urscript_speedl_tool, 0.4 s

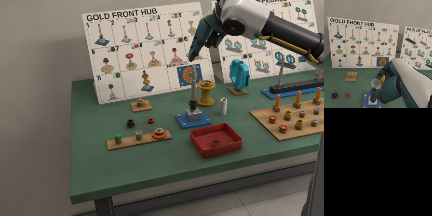R 69 259 737, -46 89 5, 10 -1 100, 14, tips 15 26 124, 15 65 126, 7 45 63, -10 42 56, -22 41 51. Base. Camera 458, -2 50 87, 100 4 0

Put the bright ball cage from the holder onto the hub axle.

speedl(in_tool([-0.021, -0.011, 0.009, 0.00, 0.00, 0.00]), a=5)
rq_move(255)
set_thumb([0.000, 0.000, 0.000])
set_index([0.000, 0.000, 0.000])
set_middle([0.000, 0.000, 0.000])
set_ring([0.000, 0.000, 0.000])
set_little([0.000, 0.000, 0.000])
set_base([0.000, 0.000, 0.000])
